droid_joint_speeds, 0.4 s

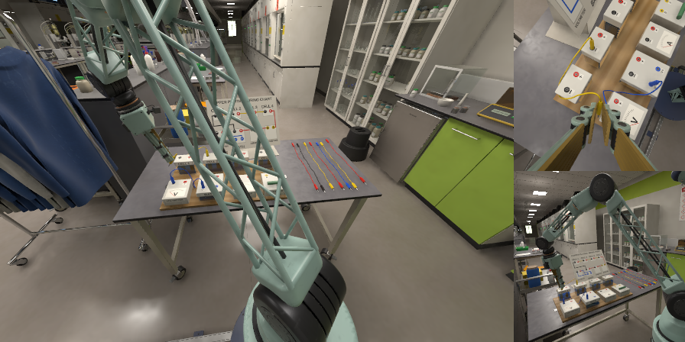R joints 5 31 96 -15 58 119, 765 -144 192, -10 -21 -97, -90 43 0, 12. Torso joints 25. Base. Camera 30 142 645, 46 -62 -63, -80 -60 0

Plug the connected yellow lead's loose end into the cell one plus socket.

[-0.08, 0.42, -0.60, -0.53, 0.92, 0.57, 1.00, 0.000, 0.000, 0.000, 0.000]
